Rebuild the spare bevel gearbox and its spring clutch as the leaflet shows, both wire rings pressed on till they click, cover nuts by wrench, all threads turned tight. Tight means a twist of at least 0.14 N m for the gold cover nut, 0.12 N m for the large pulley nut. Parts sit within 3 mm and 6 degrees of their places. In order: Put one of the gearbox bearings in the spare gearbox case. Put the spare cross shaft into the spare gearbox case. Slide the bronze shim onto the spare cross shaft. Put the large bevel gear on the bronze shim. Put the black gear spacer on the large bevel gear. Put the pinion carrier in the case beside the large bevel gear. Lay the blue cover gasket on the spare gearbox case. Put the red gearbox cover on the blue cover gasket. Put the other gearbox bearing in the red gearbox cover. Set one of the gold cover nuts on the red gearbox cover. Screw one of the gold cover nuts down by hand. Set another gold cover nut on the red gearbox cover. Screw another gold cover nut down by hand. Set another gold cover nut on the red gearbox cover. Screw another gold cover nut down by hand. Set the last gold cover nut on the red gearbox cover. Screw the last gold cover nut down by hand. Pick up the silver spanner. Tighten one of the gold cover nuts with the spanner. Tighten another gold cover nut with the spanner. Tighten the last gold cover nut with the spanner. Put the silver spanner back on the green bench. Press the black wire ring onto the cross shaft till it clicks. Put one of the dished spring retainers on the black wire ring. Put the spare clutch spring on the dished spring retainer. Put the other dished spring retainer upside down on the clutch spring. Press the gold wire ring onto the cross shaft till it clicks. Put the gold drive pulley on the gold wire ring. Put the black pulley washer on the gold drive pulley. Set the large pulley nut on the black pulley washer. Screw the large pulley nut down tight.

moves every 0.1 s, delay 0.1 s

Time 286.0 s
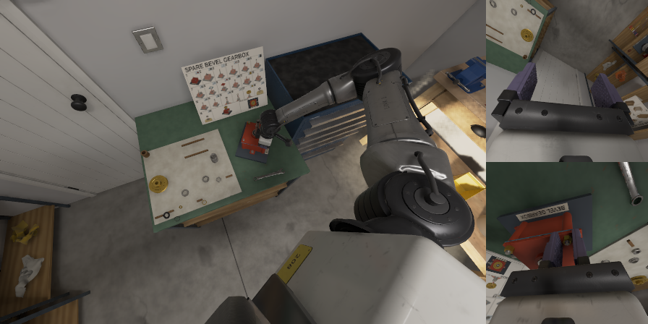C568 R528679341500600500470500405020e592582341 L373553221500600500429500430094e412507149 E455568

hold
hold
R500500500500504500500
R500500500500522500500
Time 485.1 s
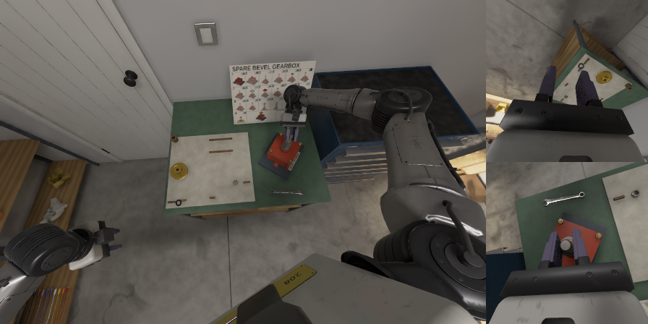C568 R554656340498565424400499502021e605588323 L406635242500600500456500590036e376591166 E472568

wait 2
R500487500
R500475500
R501471501e509484499
R500475500e506487500
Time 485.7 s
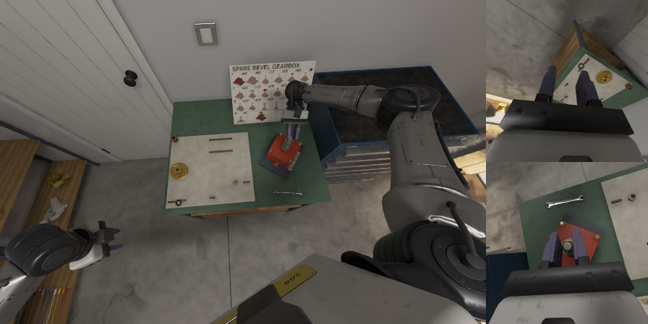C568 R554649340498565424400499502021e608584323 L406636242500600500456500590036e376591166 E472568

R500485500e503493500
R500495500e501497500
hold
hold
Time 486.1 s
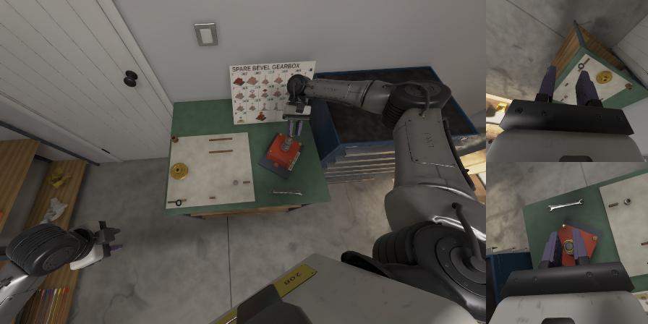C568 R554645340498565424400499502021e609582323 L406636242500600500456500590036e376591166 E472568

hold
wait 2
R500503500
R500505500
R500507500
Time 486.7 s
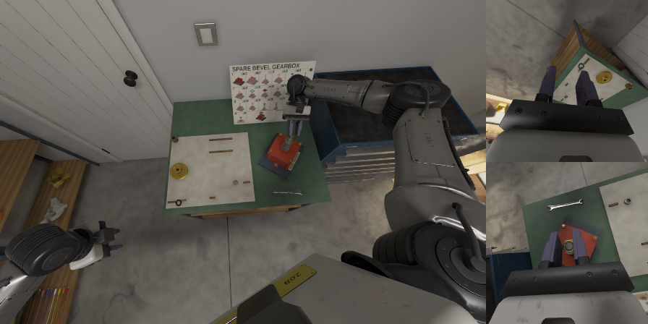C568 R554646340498565424400499502021e608583323 L406636242500600500456500590036e376591166 E472568

R500506500
R500504500
hold
hold
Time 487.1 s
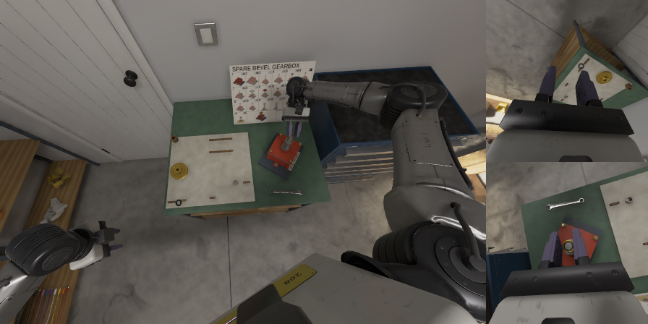C568 R554648340498565424400499502021e608583323 L406636242500600500456500590036e376591166 E472568

hold
R500510500
R500520500
R500523499
R500519500
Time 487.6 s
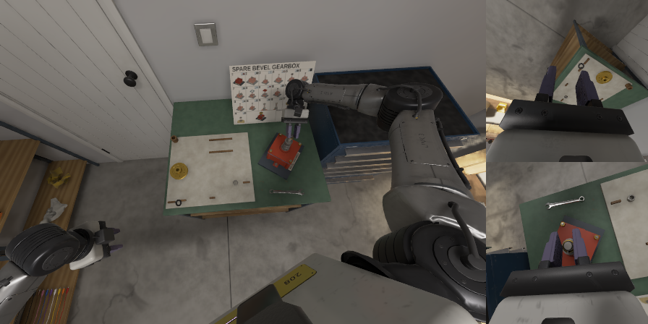C568 R554653340498565424400499502021e606587323 L406636242500600500456500590036e376591166 E472568

R500514500
R500510500
R500508500
R500508500
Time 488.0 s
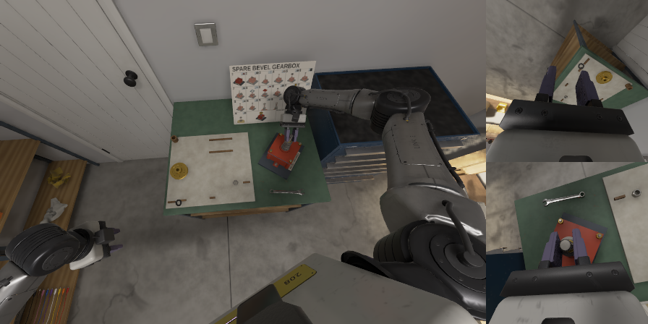C568 R554658340498565424400499502021e604589323 L406636242500600500456500590036e376591166 E472568

R500511498
R500514497
hold
hold
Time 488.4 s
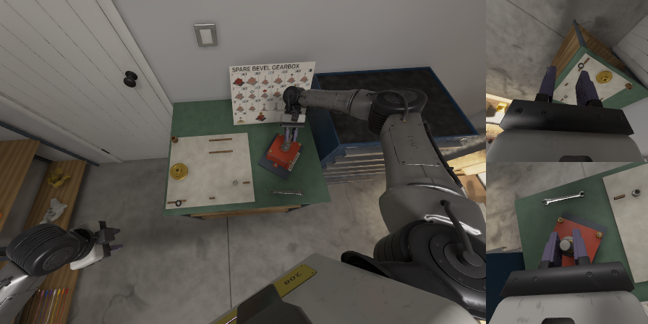C568 R554658341498564423400499502021e603589323 L406636242500600500456500590036e376591166 E472568

hold
R500511496
R500508496
R500505496
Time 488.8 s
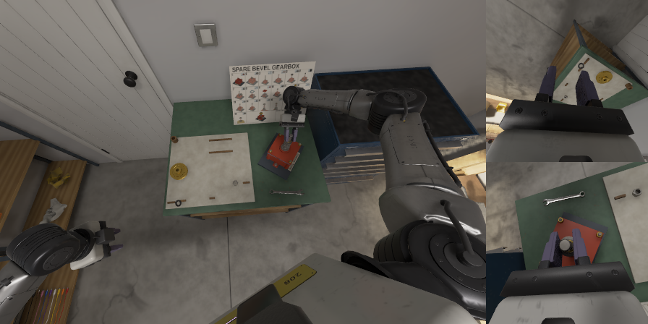C568 R554658341498565424400499502021e604589323 L406636242500600500456500590036e376591166 E472568

R500502497
R500499497
R500496498
hold
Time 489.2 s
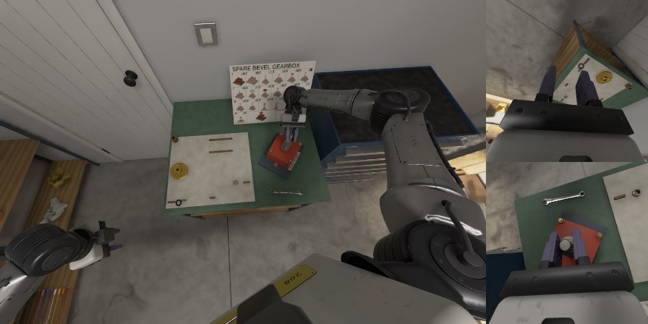C568 R554657340498565424400499502021e605588323 L406636242500600500456500590036e376591166 E472568

hold
hold
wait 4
R500502500
R500503500500500500510
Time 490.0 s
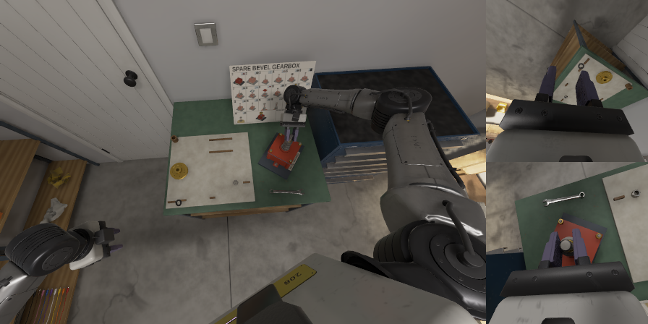C568 R554657340498565424400499502021e605588323 L406636242500600500456500590036e376591166 E472568

R500503500500500500508
hold
hold
hold
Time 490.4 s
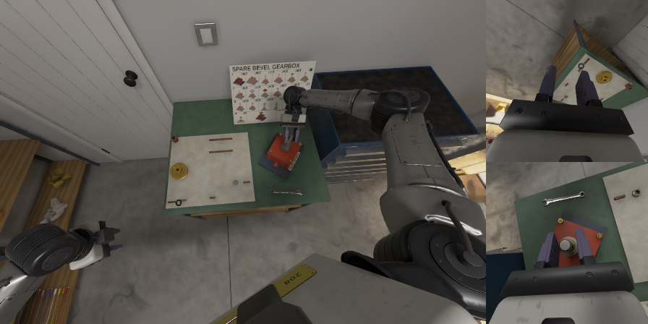C568 R554658340498565424400499502029e605589323 L406636242500600500456500590036e376591166 E472568

hold
R500500500500500500486
hold
hold
